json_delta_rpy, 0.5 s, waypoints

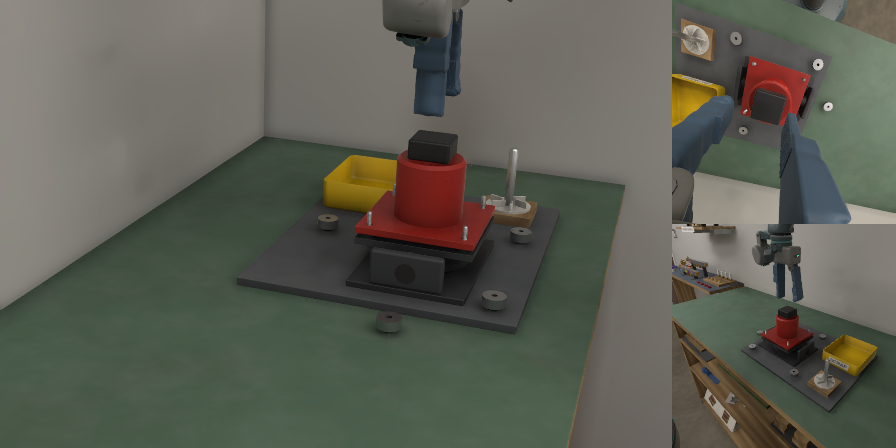R 575 129 214, 0 0 -100, -29 96 0, 61. Camera 40 1086 488, 53 -77 -36, -82 -58 4

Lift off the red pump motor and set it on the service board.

{"arm": {"position": {"x": 1.7, "y": -2.0, "z": -53.3}, "rotation": {"roll": -0.1, "pitch": -0.2, "yaw": 0.2}}}
